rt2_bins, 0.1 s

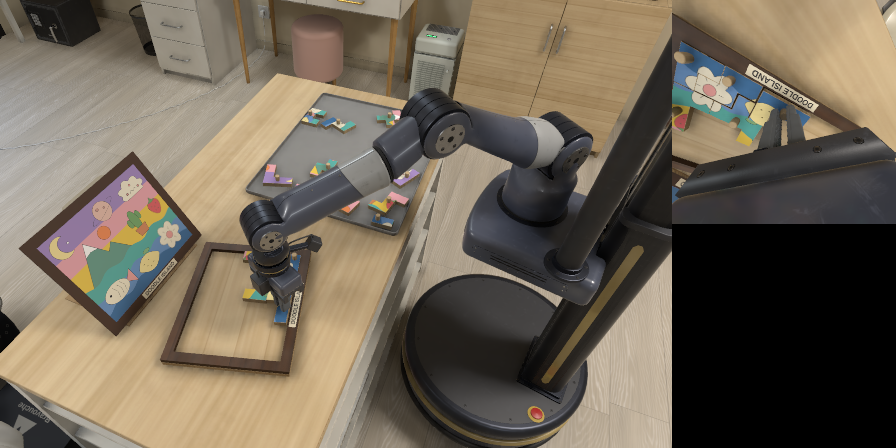R 394 550 847, -4 -3 -100, -97 26 3, 11. Base. Camera 3 943 1645, 38 -58 -72, -84 -55 0

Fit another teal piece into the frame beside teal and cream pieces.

0 128 127 127 128 128 128 254 128 128 128
